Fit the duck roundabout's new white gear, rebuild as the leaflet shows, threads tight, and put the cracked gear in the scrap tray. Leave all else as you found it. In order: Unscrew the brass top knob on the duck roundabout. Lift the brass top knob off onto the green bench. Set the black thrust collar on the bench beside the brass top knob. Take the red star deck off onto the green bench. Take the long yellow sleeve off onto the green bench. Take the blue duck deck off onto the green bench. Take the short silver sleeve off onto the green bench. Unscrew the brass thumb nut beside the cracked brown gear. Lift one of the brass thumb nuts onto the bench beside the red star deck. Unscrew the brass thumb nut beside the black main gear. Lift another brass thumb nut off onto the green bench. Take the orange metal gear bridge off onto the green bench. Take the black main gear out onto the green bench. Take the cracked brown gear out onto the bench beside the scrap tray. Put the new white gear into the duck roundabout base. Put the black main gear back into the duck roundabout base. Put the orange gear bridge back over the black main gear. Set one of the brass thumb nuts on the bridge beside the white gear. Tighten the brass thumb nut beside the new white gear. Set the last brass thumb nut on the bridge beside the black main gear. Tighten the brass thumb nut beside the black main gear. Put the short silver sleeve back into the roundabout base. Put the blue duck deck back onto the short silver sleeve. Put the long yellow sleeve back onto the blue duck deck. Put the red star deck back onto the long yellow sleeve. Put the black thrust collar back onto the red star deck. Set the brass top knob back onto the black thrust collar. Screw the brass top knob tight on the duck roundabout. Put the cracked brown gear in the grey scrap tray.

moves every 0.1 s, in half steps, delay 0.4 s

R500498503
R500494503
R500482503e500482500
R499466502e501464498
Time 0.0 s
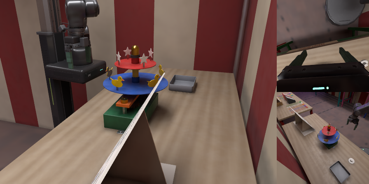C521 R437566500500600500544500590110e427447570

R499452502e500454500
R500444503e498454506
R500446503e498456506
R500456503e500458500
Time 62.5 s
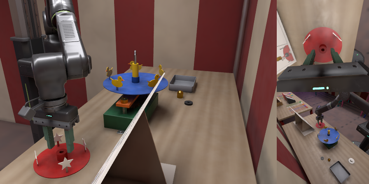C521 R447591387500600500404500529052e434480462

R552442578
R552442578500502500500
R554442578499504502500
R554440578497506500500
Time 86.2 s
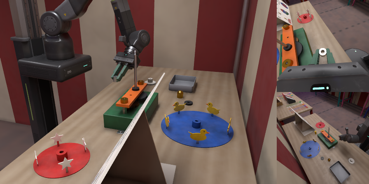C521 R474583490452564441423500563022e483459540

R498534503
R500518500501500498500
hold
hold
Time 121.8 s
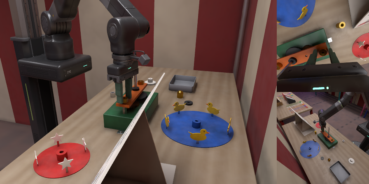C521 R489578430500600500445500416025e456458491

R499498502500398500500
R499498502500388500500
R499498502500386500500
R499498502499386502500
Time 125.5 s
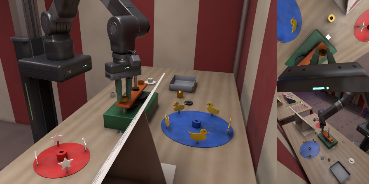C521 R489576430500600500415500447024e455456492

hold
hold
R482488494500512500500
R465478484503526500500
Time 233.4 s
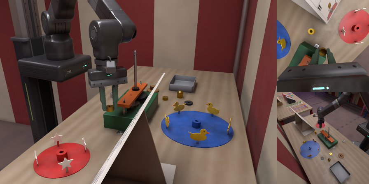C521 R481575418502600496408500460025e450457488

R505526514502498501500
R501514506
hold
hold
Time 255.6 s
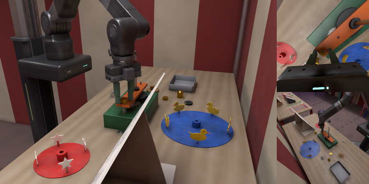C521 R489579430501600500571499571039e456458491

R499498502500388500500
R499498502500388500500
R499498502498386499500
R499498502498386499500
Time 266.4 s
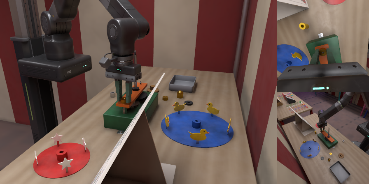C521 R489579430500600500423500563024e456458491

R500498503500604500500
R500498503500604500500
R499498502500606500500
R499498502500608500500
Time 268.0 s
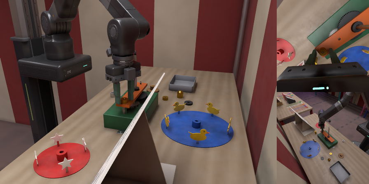C521 R489579430500600500578500562043e456458491

R525462516502490501500
R550476530505482504500
R572486541506476505500
R584496552507470508500
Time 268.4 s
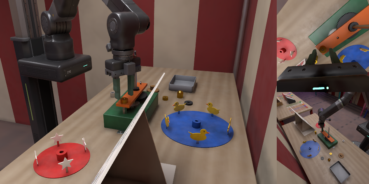C521 R490572431500600500578500563043e454455493

R585504560507468508500
R580514567505468506500
R575524570504468505500
R568532573504468505500
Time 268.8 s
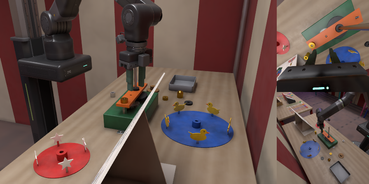C521 R504569438496600504566500575043e461457498

R560540577502470504500
R549544581500468503500
R541546585500468500500
R531548590500466497500
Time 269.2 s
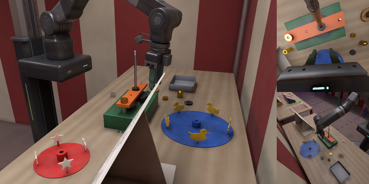C521 R520574453490599505547500588043e473463505

R521550590499466494500
R513550590499468492500
R508548583499470492500
R505542564500476493500
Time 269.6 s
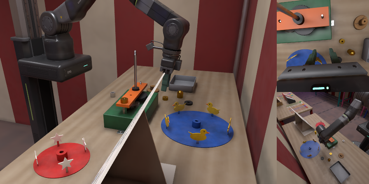C521 R530584471488599503524500597043e481467514

R503534540501484496500
R500520517
hold
hold
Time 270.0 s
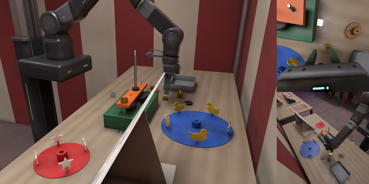C521 R532595488493600500503501600043e485467523

hold
hold
hold
R498498499
hold
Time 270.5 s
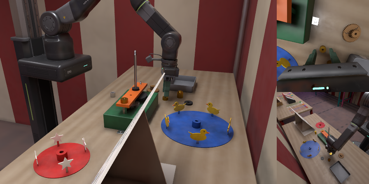C521 R532597490494600500500500600043e486468524

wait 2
R499510502
R499524502
R499530502
R497524500
R497512500
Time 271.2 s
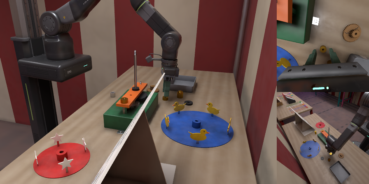C521 R532598490494600500500500600043e486469524

hold
hold
R500498500500500500460
R500498500500500500460
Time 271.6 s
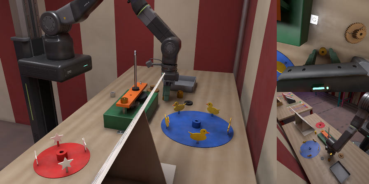C521 R532603490494600500500500600043e488472523

R499500502500500500460
hold
R497498500500500500460
hold
hold
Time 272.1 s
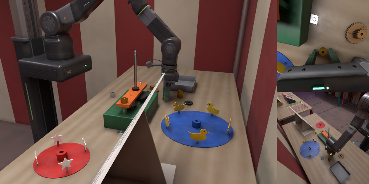C521 R532603490493600500500500600043e488473523

R500492500
R499484502
R497466500500498500500
R492450497500492500500
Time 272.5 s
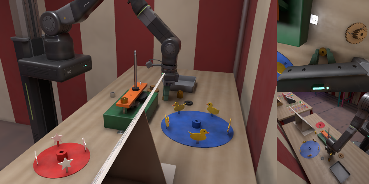C521 R532603490493600500500500600025e488473523

R483440490498480499500
R474438485497470500500
R468440483497464500500
R462446484497462500500
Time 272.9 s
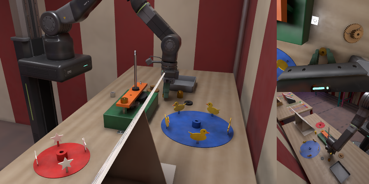C521 R532597490493600500497500600025e486468524

R458452486498462499500
R454454488498462499500
R453454490500460500500
R453456490500460500500
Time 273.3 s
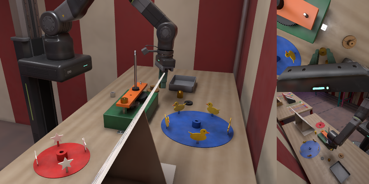C521 R525585486494600496473502596025e478458524

R454460485500462500500
R453466483500462500500
R453476475499462502500
R458490469499464502500
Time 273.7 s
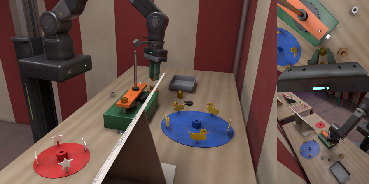C521 R516576484496600495446503584025e469448525

R469510472500474500500
R480526480500486500500
R490522490
hold
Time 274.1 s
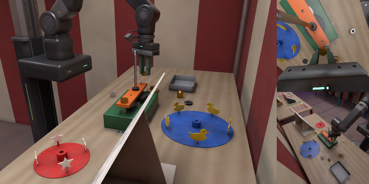C521 R507571479498600493425503566025e462443523

hold
hold
hold
hold
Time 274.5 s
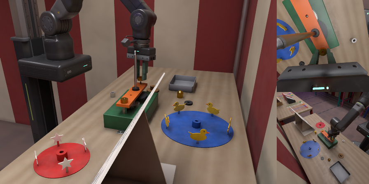C521 R504575476498600493421502561025e463445520

R500500500
R500502500
R499508502
R499512502
R499516502
R499514502
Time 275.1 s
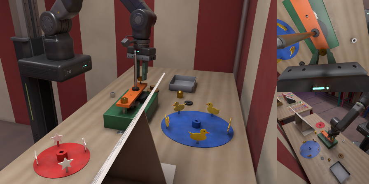C521 R504575476498600493421502561025e463445520

R499508502
hold
hold
R500502500498546496500
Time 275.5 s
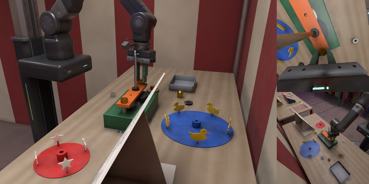C521 R504578476498600494421502561025e465447519

R500502500498592493500
R500500500497612490500
R500500500496614489500
R499500502494616491500
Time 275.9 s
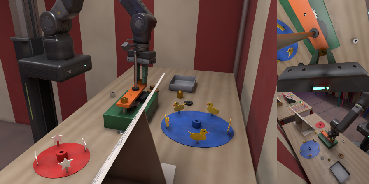C521 R504578476497600494429503570025e465447519

R499500502493614492500
R499500502493614492500
R499500502493614492500
R499500502495614494500
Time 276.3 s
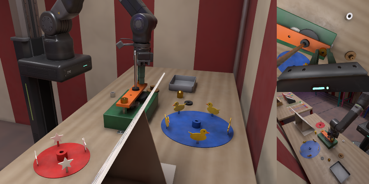C521 R504578476498600495504505600025e465447519

R499500502496614492500
R500500503496614492500
R500500503498614493500
R500500503499614492500
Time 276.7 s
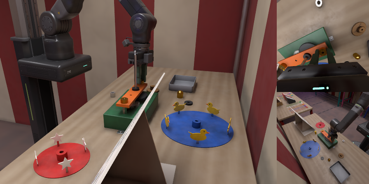C521 R504578475498600494577506564025e465447519

R500500503497614490500
R500500503497614490500
R500500503497614490500
R500500503496614489500
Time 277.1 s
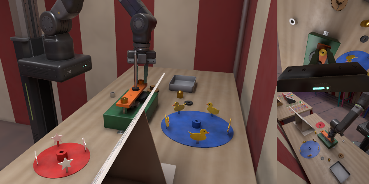C521 R504579475497600493599502486025e465447519

R500500503496614489500
R502500501496614489500
R502498501494608491500
R502498501495568494500
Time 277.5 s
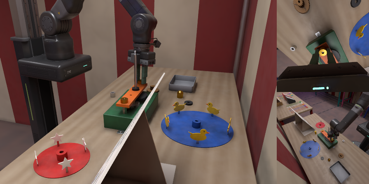C521 R504579475496600494556497417025e465447519

R502498501495526496500
hold
hold
R502498501496500499513
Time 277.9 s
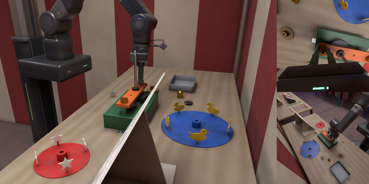C521 R504579476497600495489495401025e465447518

hold
hold
hold
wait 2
R499498502500492500500
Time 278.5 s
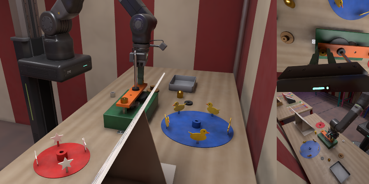C521 R504579476498600495487495401031e465447519

R499500502500454503500
R497498500501412506500
R497498500502390507500
R498498499502386507500
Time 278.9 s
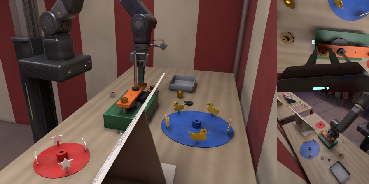C521 R504579476498600494488493401038e465447519

R500498500502386507500
R499498502502388507500
R499498502501388508500
R497498500501386508500
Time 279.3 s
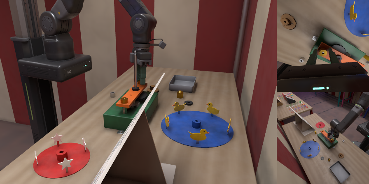C521 R504579476498600494549495413038e465447519

R499498502502386507500
R497498500502386507500
R497498500501386508500
R499498502501388508500
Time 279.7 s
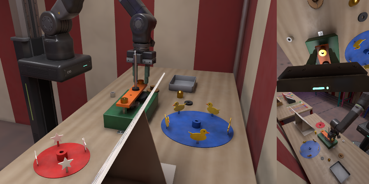C521 R504579476498600493597501478038e465447519

R499500502504388508500
R499500502504386508500
R498498499501386508500
R499498502501386508500
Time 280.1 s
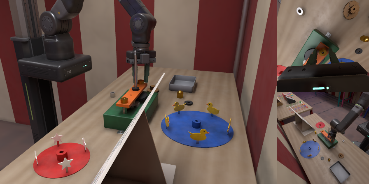C521 R504578476498600493582506558038e465447519

R499498502502388507500
R499498502502388507500
R497498500502386507500
R497498500502394507500
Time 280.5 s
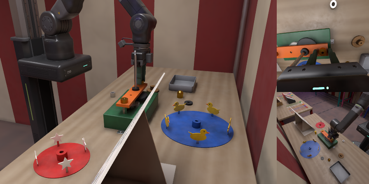C521 R504578475498600493512507599038e465447519

R498498499501432506500
hold
R499498502500496500500
R499498502500500500462
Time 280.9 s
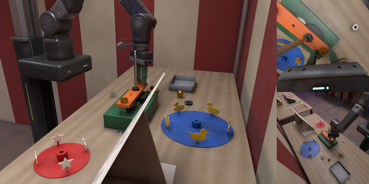C521 R504578476498600494435504576038e465447519

hold
hold
hold
hold
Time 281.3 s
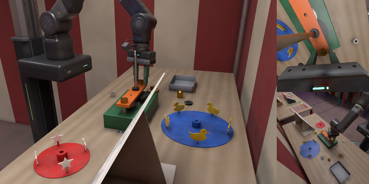C521 R504578475498600493421502561038e465447519

hold
R500500500500508497500
R500500500499546494500
R500498500498588493500
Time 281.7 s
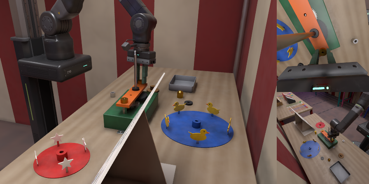C521 R504578476497600494421502561024e465447519

R500500500496610492500
R500500500494614491500
R500500500493614490500
R500498500493612490500
R500498500494612491500
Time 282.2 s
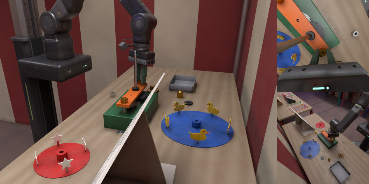C521 R504578476497600495454503589024e465447519

R500498500493614492500
R500498500495614494500
R500498500495614494500
R499498502496614492500
